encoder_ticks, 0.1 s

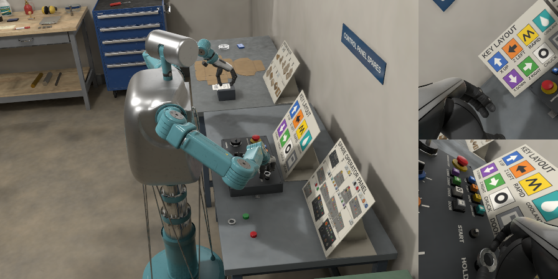R joints 64 37 -93 105 39 -45 38, 434 -66 73, 0 0 -100, 70 71 0, 17, tips 17 24 107, 17 68 107, 7 44 64. L joints 110 114 -92 139 79 -70 26, 309 424 318, 0 0 -100, -100 -1 0, 38, tips 15 -20 124, 24 -73 126, 6 -74 125. Torso joints 414. Base. Camera 124 -1700 1304, 3 85 -53, 100 -7 -6
2774,2465,989,3238,2493,1535,2480,17,17,24,107,17,68,107,7,44,64,3296,3350,998,3625,2948,1256,2349,38,15,-20,124,24,-73,126,6,-74,125,414,0,0,2048

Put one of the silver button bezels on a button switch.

2772,2466,988,3231,2493,1542,2476,2,17,26,106,17,64,106,7,44,64,3296,3350,998,3626,2948,1256,2349,39,15,-20,124,24,-73,126,6,-74,125,414,0,0,2048
